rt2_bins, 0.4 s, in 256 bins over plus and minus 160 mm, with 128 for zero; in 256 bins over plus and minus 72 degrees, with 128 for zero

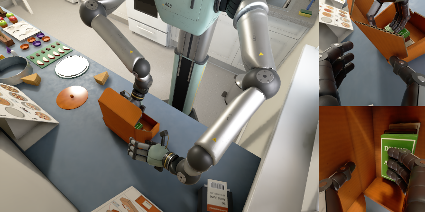R 566 29 947, 57 -4 -82, -82 3 -57, 59, tips 0 -41 145, 23 36 146, 0 36 146, -23 36 146. L 630 175 1026, -4 -90 -44, -74 33 -59, 66, tips 0 42 145, 23 -42 147, 0 -41 147, -23 -42 147. Base. Camera 817 382 1672, -48 -32 -81, -59 81 3

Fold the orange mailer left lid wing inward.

0 128 128 128 128 128 128 112 128 127 128 128 131 128 128 132 128 128 132 128 118 92 125 129 143 136 120 128 128 128 128 128 128 128 128 128 128 128 128 128 128 128
